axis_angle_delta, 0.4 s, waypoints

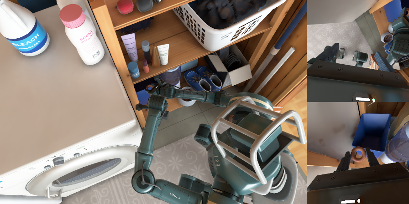R 579 -285 481, 70 -23 -67, -34 -94 -3, 46. L 413 -56 697, 0 0 -100, 0 -100 0, 110. Camera 228 261 1778, 21 -33 -92, -92 -38 -7

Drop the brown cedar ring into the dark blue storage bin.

right position: 8.1 -7.0 -10.4; rotation: 0.29 0.63 -0.72 10.5; gripper: 3.9
left position: 0.0 0.0 0.0
